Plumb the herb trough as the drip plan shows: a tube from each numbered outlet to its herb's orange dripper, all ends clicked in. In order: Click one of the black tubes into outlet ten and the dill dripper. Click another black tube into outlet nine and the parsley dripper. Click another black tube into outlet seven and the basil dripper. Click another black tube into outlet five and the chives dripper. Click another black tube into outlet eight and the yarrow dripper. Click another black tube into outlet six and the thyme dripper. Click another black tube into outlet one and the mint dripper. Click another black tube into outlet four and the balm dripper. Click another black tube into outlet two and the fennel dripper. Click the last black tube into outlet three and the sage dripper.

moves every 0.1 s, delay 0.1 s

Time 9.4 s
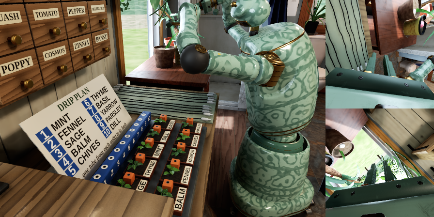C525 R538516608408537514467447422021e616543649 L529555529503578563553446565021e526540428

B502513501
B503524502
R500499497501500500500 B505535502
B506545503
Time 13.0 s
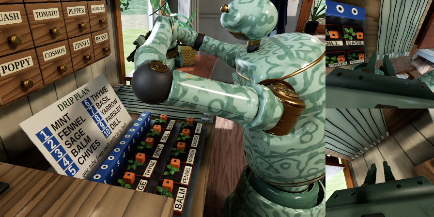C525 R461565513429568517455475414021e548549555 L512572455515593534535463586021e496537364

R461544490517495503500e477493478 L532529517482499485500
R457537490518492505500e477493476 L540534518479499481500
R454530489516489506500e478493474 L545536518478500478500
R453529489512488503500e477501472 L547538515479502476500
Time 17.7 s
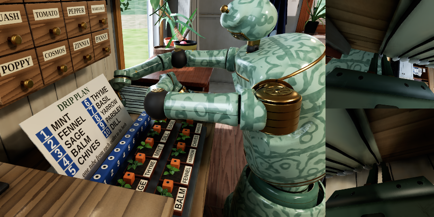C525 R419611501430568520473500404012e521561522 L546611464570569480528500596012e498565403

R527463504496502498500 L490449502506506510500
R532462503487507493500 L484452502510511517500
R532466502478512488500 L479462501514516524500
R530471501472514485500 L475472500516517527500
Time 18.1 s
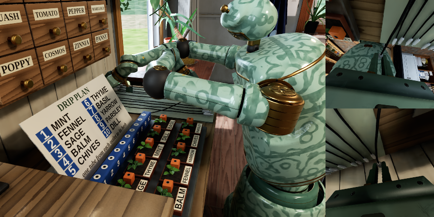C525 R431597502437577513463486408012e527551533 L539592465549585482542494590012e499544402

R528475500470515484500 L472479499516517527500
R525477499470516484500 L469484498516516526500
R522479499470516484500 L467486497516516526500
R520481498470515484500 L464488496515515526500
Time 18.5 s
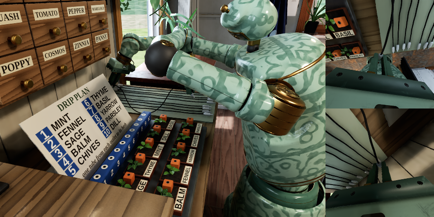C525 R441588501453588492442463428012e530548537 L528585465515599495563494578012e501532398

R519482498469515484500 L461489495515515526500
R516482498469516484500 L456489493515515526500
R514482497469516485500 L451489491515515525500
R511483497470515485500 L444489488515515524500
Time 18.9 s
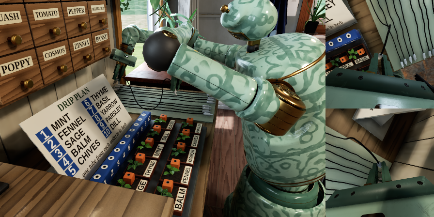C525 R448581500468586462419453463012e533549541 L510580463480596518579505561012e501524384

R508483498471514486500 L439488486514514524500
R503484498474513487500 L436487483513512521500
R499486499479511489500 L438486482511510518500
R496488498484508492500 L442488482508508514500
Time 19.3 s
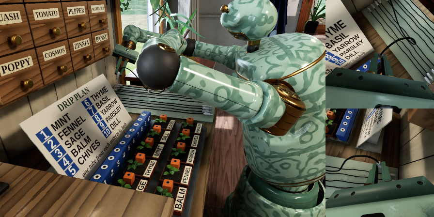C525 R451574499472571435407462499012e535554544 L484575457459580543587520546012e499528363

R496491498488506494500 L450489484506506510500
R496493499492504496500 L462491488505503507500
R496496500495502498500 L474493491503502505500
R498497500497501499500 L487496495
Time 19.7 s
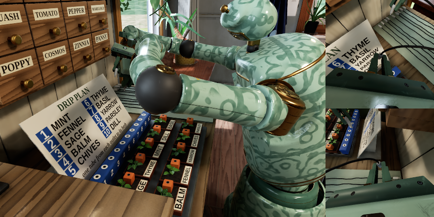C525 R449571499472562427405471511012e534556543 L465571452452570553587528541012e500535350

hold
hold
hold
hold
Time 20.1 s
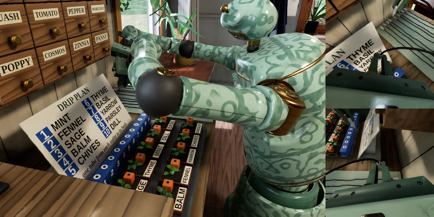C525 R448570499472561426405472512012e533556542 L463570451452570553587529540012e500536349

hold
hold
hold
B499500501
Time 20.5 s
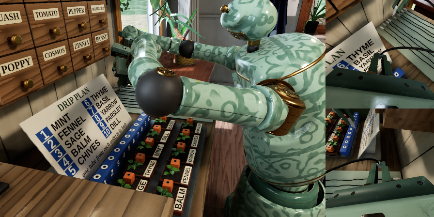C525 R448570499472561426405472512012e533556542 L463570451452570553587529540012e500536349

B490500504
R501499499 B476499510
B461498517
B451496523
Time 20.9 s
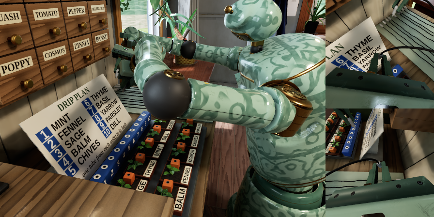C525 R452572495474561425405472511012e537556540 L467571447452570552586529541012e505536347

B446493527
B446490529
B453488529
L494506503 B466496517
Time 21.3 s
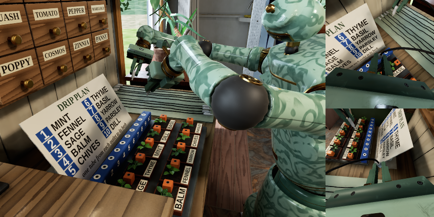C525 R472569480478561424404471504012e551556532 L491569433447569549583530548012e533536336

R498501500500500500500 B481501507
hold
hold
hold
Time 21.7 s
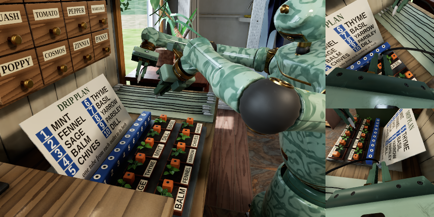C525 R477570476480561424404471502012e557556529 L497570430446570548582529550012e545536333

hold
hold
hold
hold
